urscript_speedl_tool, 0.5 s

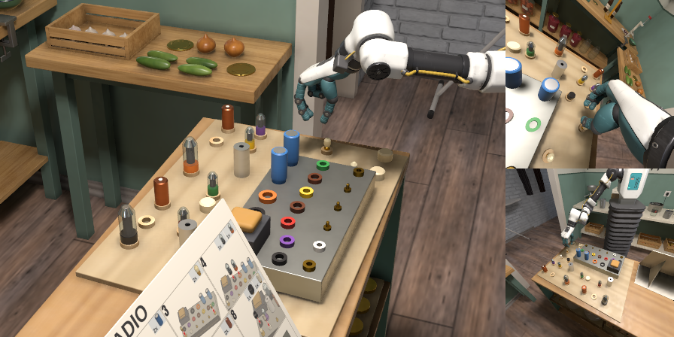R 129 752 1396, 0 100 1, -86 0 51, 21, tips 15 29 125, 24 65 125, 7 65 125, -10 40 67, -21 39 59. Base. Camera 882, 0 53 85, 100 0 0

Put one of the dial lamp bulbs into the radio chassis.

speedl(in_tool([-0.066, -0.009, 0.044, 0.00, 0.00, -1.14]), a=5)
rq_move(199)
set_thumb([0.000, 0.000, 0.000])
set_index([0.000, 0.000, 0.000])
set_middle([0.000, 0.000, 0.000])
set_ring([0.000, 0.000, 0.000])
set_little([0.000, 0.000, 0.000])
set_base([0.000, 0.000, 0.000])
